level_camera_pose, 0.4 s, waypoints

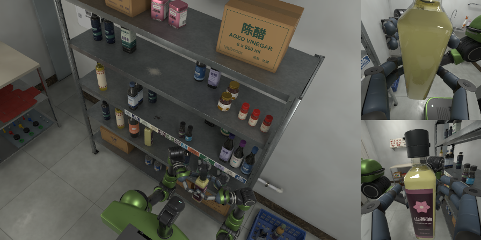R 226 1321 742, -84 0 54, 54 0 84, 79, tips 0 -48 146, 12 48 147, -12 48 146. L 211 1373 751, 79 25 -56, -57 0 -82, 51, tips 0 33 144, 12 -35 146, -12 -35 146. Base. Camera 2442, 6 74 67, 100 -8 0
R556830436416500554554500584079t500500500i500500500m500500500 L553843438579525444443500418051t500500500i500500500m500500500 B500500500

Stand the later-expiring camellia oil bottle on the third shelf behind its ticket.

R556830436416500554554500584070t500504500i500496500m500495500 L553843438579525444443500418036t500462484i500534489m500533490
